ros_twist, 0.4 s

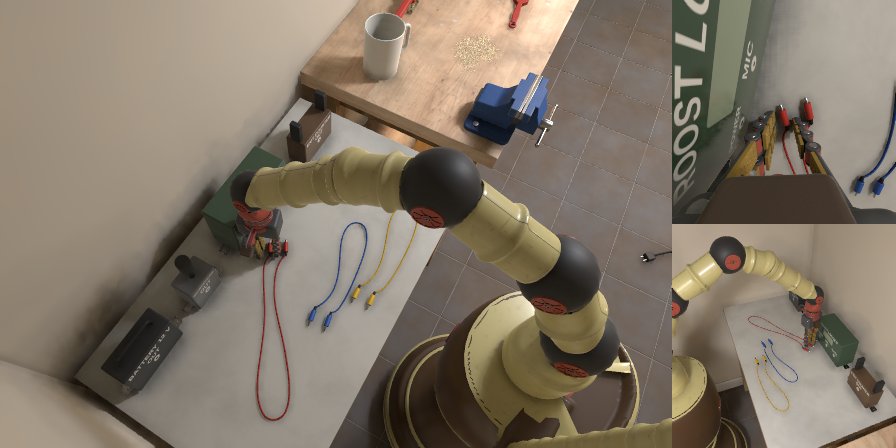R 668 181 20, 0 0 -100, -87 -49 0, 28. Base. Camera 235 444 1087, 29 -36 -89, -76 -65 1

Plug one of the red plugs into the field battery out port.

twist: {linear: {x: 0.001, y: -0.002, z: 0.002}, angular: {x: 0.00, y: -0.01, z: 0.00}}
gripper: {position: 0.018}
cmd_vel: {linear: {x: 0.000, y: 0.000}, angular: {z: 0.000}}
